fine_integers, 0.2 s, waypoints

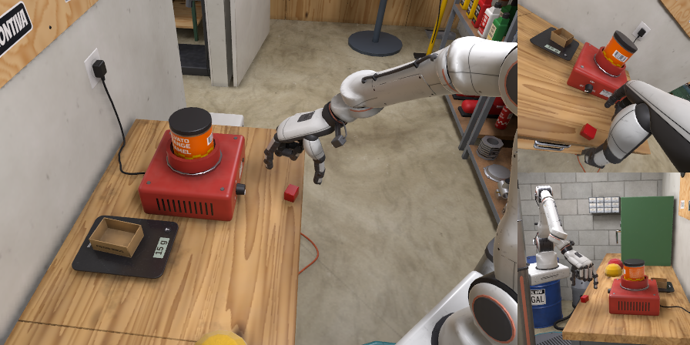R 18 -565 980, 0 -1 -100, 47 -89 1, 78, tips 21 -1 176, 21 134 178, 9 62 105, -14 57 94, -30 55 84. Camera 588 4 1705, -46 -58 -68, -78 62 1
1836,-56533,97987,30389,7498,33,7768,2131,-126,17624,2128,13389,17757,871,6154,10538,-1419,5687,9385,-3012,5537,8437

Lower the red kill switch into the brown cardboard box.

1906,-56605,96613,30392,7500,36,6187,2131,1174,17624,2128,12089,17757,873,6137,10529,-1425,5666,9329,-3040,5564,8372
